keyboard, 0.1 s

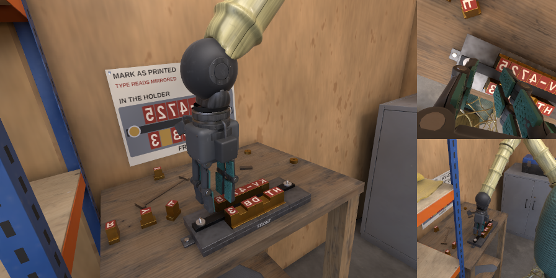R -13 229 347, -6 99 9, 84 0 55, 36. Base. Camera 316, -4 32 95, 99 11 0

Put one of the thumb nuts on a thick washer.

> d17 r1 w17 q8
